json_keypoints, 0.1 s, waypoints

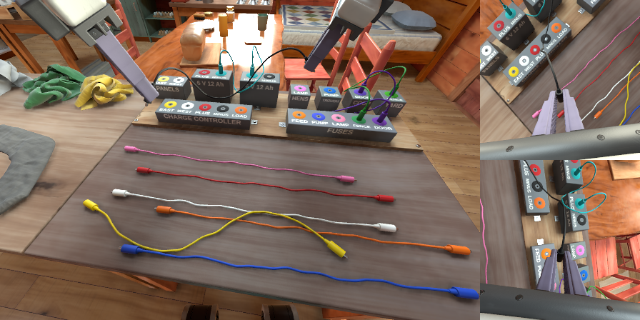R 596 -164 208, 46 15 -87, 84 -39 37, 13. L 470 173 205, 27 -19 -94, -71 -70 -6, 13. Base. Head 0 49. Camera 148 0 378, 66 0 -75, 0 -100 0
{"right": {"points": [540.9, -182.2, 313.2, 582.2, -157.4, 202.1, 609.9, -170.3, 214.4]}, "left": {"points": [437.4, 196.0, 318.3, 458.7, 161.5, 204.1, 482.0, 184.7, 206.2]}, "base": [0.0, 0.0, 0.000], "head": [0.002, 0.850]}

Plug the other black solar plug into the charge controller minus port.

{"right": {"points": [582.0, -170.8, 297.1, 642.5, -133.6, 199.9, 656.8, -146.1, 206.1]}, "left": {"points": [484.3, 170.5, 291.4, 528.6, 123.4, 189.8, 542.1, 138.1, 190.9]}, "base": [0.0, 0.0, 0.001], "head": [-0.001, 0.845]}
